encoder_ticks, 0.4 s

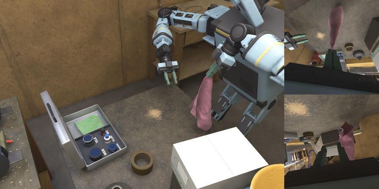R joints 106 71 -104 128 124 -16 126, 421 -139 172, 27 86 -42, -95 30 0, 32. L joints 133 38 -76 126 -83 88 -121, 400 84 358, 35 -23 -91, 54 84 0, 2. Torso joints 437. Base. Camera 1054 643 930, -38 -66 -65, -87 50 0
3250,2854,865,3500,3461,1863,3484,32,3567,2475,1178,3480,1107,3048,668,2,437,0,0,2048

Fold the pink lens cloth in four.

3249,2854,866,3500,3462,1863,3483,32,3524,2501,1212,3462,1142,3013,453,3,437,0,0,2048
